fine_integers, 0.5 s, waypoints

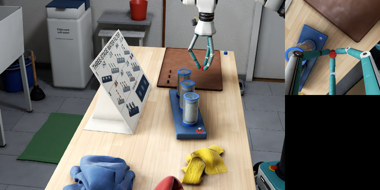R 490 -77 966, 0 -1 -100, -98 19 0, 16, tips 0 -13 199, 12 8 199, -13 8 199. Base. Camera 1021 1439 1642, -16 -88 -46, -98 18 0
49005,-7710,96573,19894,-24222,66,1561,0,-1296,19935,1236,756,19925,-1308,768,19873,0,0,0

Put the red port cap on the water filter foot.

53450,6733,98809,28713,-12845,3,75,0,-813,19789,583,325,19682,-700,412,19653,4,57,3
